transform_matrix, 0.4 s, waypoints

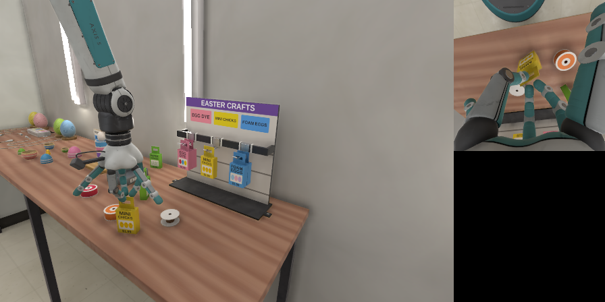R 416 106 120, 3 2 -100, 83 56 3, 15, tips 0 -15 146, 113 -36 129, 10 13 146, -9 13 147, -112 -37 130. Base. Camera 176 -453 422, 73 61 -29, 65 -76 4
matrix: -0.562 0.827 0.026 0.416 0.827 0.562 0.021 0.106 0.003 0.033 -0.999 0.120; gripper: 0.015; thumb: 0.000 -0.015 0.146; index: 0.113 -0.036 0.129; middle: 0.010 0.013 0.146; ring: -0.009 0.013 0.147; little: -0.112 -0.037 0.130
base: 0.000 0.000 0.000

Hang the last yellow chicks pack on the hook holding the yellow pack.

matrix: -0.558 0.829 0.030 0.416 0.830 0.558 0.016 0.106 -0.003 0.034 -0.999 0.117; gripper: 0.000; thumb: 0.000 -0.007 0.147; middle: 0.005 0.007 0.147; ring: -0.004 0.006 0.147; little: -0.113 -0.036 0.129
